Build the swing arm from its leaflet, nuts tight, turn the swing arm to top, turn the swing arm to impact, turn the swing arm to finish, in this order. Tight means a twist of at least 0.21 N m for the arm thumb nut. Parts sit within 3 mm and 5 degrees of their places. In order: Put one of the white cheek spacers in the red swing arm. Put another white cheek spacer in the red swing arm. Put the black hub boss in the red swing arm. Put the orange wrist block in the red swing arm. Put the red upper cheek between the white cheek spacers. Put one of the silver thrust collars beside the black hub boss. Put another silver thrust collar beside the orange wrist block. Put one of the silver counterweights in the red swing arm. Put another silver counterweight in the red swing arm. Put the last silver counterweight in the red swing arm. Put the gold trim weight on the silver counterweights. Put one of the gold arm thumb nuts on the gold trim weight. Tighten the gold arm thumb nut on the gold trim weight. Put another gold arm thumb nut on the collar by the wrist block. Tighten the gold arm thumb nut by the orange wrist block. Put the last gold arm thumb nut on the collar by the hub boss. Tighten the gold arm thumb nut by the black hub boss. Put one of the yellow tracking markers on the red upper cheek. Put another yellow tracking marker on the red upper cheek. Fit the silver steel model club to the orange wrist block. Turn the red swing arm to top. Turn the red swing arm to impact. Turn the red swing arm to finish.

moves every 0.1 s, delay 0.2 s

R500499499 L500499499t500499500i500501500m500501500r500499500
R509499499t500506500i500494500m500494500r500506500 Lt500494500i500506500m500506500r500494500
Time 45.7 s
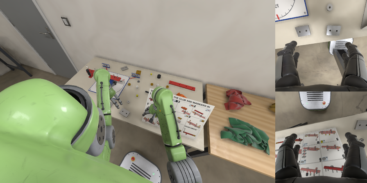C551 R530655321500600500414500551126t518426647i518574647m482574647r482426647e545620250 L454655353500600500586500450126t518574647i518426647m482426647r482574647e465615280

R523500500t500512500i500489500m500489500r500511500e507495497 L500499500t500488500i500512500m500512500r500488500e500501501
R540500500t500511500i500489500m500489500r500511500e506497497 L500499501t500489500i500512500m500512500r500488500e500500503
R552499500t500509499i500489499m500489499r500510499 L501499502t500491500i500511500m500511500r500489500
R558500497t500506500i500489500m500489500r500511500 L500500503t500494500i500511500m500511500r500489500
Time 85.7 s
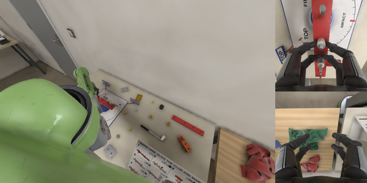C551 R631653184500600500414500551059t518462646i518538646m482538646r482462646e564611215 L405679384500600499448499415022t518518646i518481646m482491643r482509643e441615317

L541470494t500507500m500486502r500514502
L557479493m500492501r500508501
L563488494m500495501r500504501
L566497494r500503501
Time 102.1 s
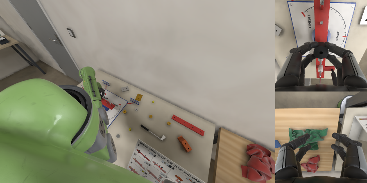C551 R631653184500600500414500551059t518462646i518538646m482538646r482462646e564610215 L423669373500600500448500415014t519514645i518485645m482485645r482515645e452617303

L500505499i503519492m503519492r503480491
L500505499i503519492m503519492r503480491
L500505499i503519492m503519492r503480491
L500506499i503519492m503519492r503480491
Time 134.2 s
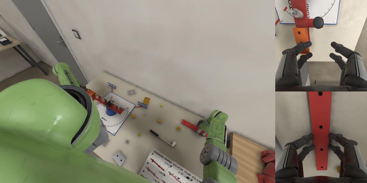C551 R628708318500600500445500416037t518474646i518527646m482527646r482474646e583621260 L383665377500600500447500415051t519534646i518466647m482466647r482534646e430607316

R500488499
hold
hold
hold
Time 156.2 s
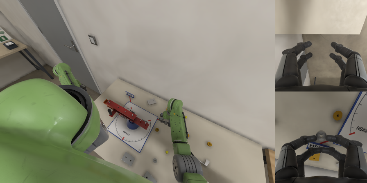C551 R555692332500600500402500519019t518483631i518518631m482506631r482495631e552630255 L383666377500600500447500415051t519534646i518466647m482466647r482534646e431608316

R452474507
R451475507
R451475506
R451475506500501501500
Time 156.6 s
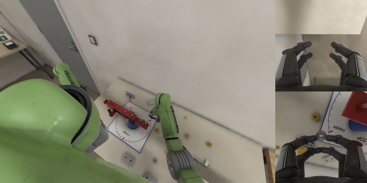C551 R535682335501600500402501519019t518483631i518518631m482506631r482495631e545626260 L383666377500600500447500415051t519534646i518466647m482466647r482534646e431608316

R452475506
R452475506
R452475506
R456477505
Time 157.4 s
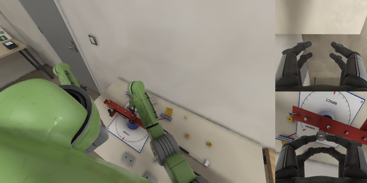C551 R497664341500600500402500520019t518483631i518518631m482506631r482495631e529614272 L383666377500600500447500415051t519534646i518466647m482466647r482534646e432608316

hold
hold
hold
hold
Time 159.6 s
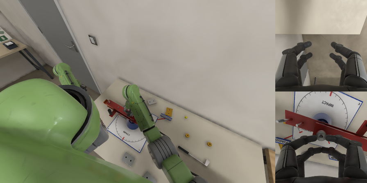C551 R494669338501600502402501520019t518483631i518518631m482506631r482495631e528618268 L383666377500600500447500415051t519534646i518466647m482466647r482534646e431608316

R501504498
R500505498
R500505499
R500505499
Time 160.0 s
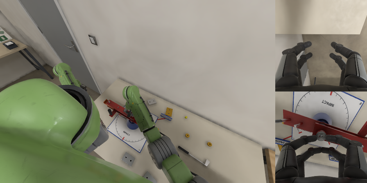C551 R494671338501600502402501520019t518483631i518518631m482506631r482495631e528618268 L384666377500600500447500415051t519534646i518466647m482466647r482534646e431608316

R501504498
R501504498
R501503499
R500502499
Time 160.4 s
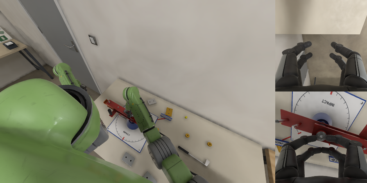C551 R494673338501600502402501520019t518483631i518518631m482506631r482495631e529619268 L383666377500600500447500415051t519534646i518466647m482466647r482534646e431608316

hold
hold
R500499499
hold
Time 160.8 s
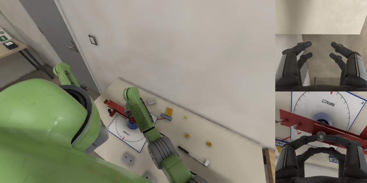C551 R494674338501600502402501520019t518483631i518518631m482506631r482495631e528619268 L383666377500600500447500415051t519534646i518466647m482466647r482534646e431608316

hold
hold
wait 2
Lt500502501i500499501m500499501r500501501
Lt500510503i500491502m500491502r500509503
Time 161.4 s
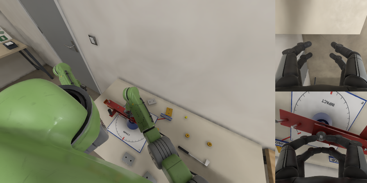C551 R494674338501600502402501520019t518483631i518518631m482506631r482495631e528619268 L383666377500600500447500415051t519534646i518466647m482466647r482534646e431608316

Lt500522504i500477503m500477503r500523503
Lt500532500i500468500m500467500r500532500
Lt500529498i500469498m500469498r500531498
Lm500481497
Lt500508498i500491498r500509498
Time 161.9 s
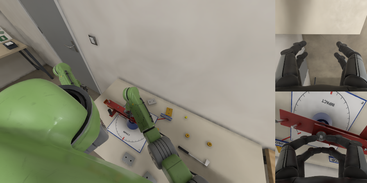C551 R494674338501600502402501520019t518483631i518518631m482506631r482495631e528619268 L383666377500600500447500415106t519562649i518440649m482439650r482560649e431608316

hold
hold
Rt500505497i500492497m500493496r500507496 L515498499500501500500t500493500i500504500m500504500r500496500
R501499498t500501499i500499499m500499499r500501499 L531497501500503500500t500487500i500510500m500510500r500490500
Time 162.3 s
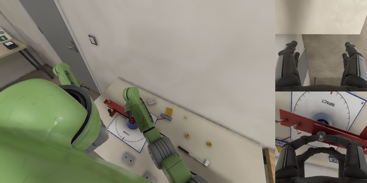C551 R494674338501600502402501520019t518483631i518518631m482506631r482495631e528619268 L383666377500600500447500415126t519574647i518426647m482427647r482574647e431608316

R501498498t500499500i500501500m500501500r500499500 L546497502500505500500i500511500m500510500r500489500
Rt500498500i500502500m500501500r500499500 L555496502500506500500t500492499i500510499m500510499r500490499
R501497499t500497500i500503500m500502500r500498500 L559496501500506500500t500494499i500510499m500509499r500490499
R501496498t500495500i500506500m500510500r500490500 L560495500500506499500t500495500i500511500m500510500r500489500
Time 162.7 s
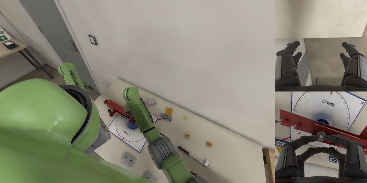C551 R494674338501600502402501520020t518483631i518519631m482507631r482494631e529619268 L394665378499600500444500417111t519563647i518436647m482436648r482565647e438611314

R503486498t500494500i500508500m500514500r500485500 L560496499500507499500t500495500i500512500m500511500r500488500
R509478498t500498499i500505499m500512499r500487499 L560497498500507499500t500494500i500512499m500511500r500488499
R527481497i500501499 L560497497499506499500t500493500i500511495m500511497r500488495
R545491496i500497500 L560497496499506499500t500492500i500512489m500511491r500488489
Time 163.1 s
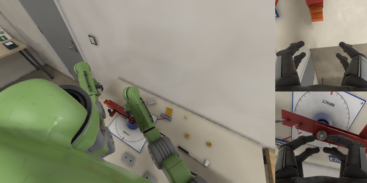C551 R494671338501600502402501520030t518478631i518524631m482515631r482485631e528619268 L418664378499600501437500423091t519556647i518448647m482447647r482552647e450614308

R556498494499500500500i500496500r500499500 L561498495500507499500t500492499i500513486m500512486r500487486
R557499494 L561499494500507499500t500491495i500511489m500511487r500489489e519504491
R557499493i500498500e513503495 L560501493500506499500t500491492i500510494m500511492r500490494e518505492
R556499493e522503490 L558503491499506499500t500491489i500508498m500509497r500493498e510504496
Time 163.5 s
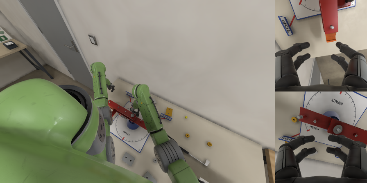C551 R510666337501600502402500520030t518478630i518524630m482521630r482478630e536620264 L442663377499600500430499429065t519546646i518465637m482463639r482535637e460614303

R556500493 L558504490500506499500t500489489i500504499m500503499r500496499
R556499492 L558505488500506499500t500490493i500503500m500504500r500497500
R556499491499500500500 L558506485500506499500t500492496i500501500
R556499491 L558506483500507499500t500503501i500503499m500503499r500497499
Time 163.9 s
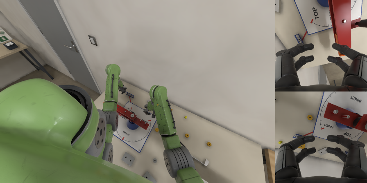C551 R536667334500600502402500520028t518478630i518522630m482522630r482478630e547623258 L469665374499600500423499436039t519531633i518475631m482474631r482525631e468618298

R557499490 L557507481500507499500t500497498i500508497m500509497r500492497
R556499489 L556508479500506499500t500498498i500502499m500502499r500498499
R555499489 L553508476500506499500t500492497i500505498m500506498r500495498
R555499488 L552508473500506499500t500497501i500496502m500496502r500504502
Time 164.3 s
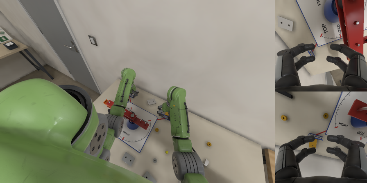C551 R558666331500600501402499520028t518478630i518522630m482522630r482478630e555623255 L492668368499600500418499443031t519527631i518480629m482480629r482520629e473618294

R555499488 L551508470500506499500t500499501
R554499487 L549508467500506499500
R554499486 L546507463500507499500m500498500
R554499485 L542508460499507499500i500499500r500501500
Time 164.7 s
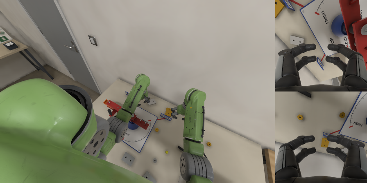C551 R581666327500600501402499520028t518478630i518522630m482522630r482478630e562622254 L514672357499600501413500450029t519523631i518478630m482478631r482522630e477619289

R554499484499500500500 L538509456499506499500
R552498484 L534509453499506499500e501506486
R547498484 L530510449500507499500
R540499484 L524511447500507499500
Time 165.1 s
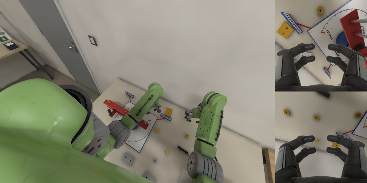C551 R601666322499600501402499520028t518478630i518522630m482522630r482478630e568621254 L529675343499600500409500458031t519523630i518477631m482477630r482523631e478620285

R531499486 L518512445499506499500
R522499489 L513515444499506500500
R511499494 L507517444499506500500
L502518444499506499500
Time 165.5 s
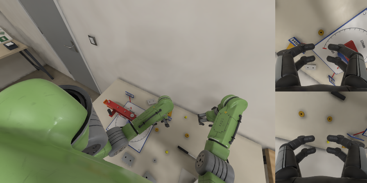C551 R619665316499600500402499520028t518478630i518522630m482522630r482478630e575618254 L541680319500600501406500467031t519523630i518477631m482477630r482523631e475622276

L497519444499506499500
L493520445499506499500
L488521445499506500500
R499499499 L484521447499506500500
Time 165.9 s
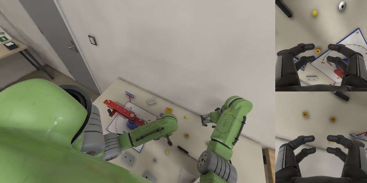C551 R621665315499600500402499520028t518478630i518522630m482522630r482478630e576618254 L542686299500600501403500474031t519523630i518477631m482477630r482523631e469623272

L481520453499506500500
L480518460499505499500
L484517473499503499500
Re499495499 L489517485e493503501
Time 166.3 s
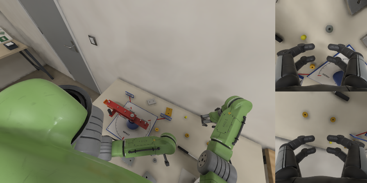C551 R621665315500600500402500520028t518478630i518522630m482522630r482478630e576618255 L536696276500600501401500484031t519523630i518477631m482477630r482523631e458624271

L495511494e497506500
hold
hold
hold
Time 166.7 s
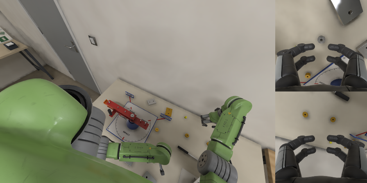C551 R621666315500600500402500520028t518478630i518522630m482522630r482478630e576618254 L532702270500600501401500485031t519523630i518477631m482477630r482523631e456626271

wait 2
R498499499 L499500500
hold
L499500500
hold
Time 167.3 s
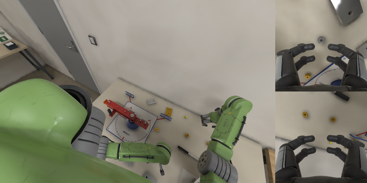C551 R621665315500600500402500520028t518478630i518522630m482522630r482478630e576617254 L532701270500600500401500485031t519523630i518477631m482477630r482523631e456626271

hold
L499510500
L499520501
L499524501
L500522500500500500500
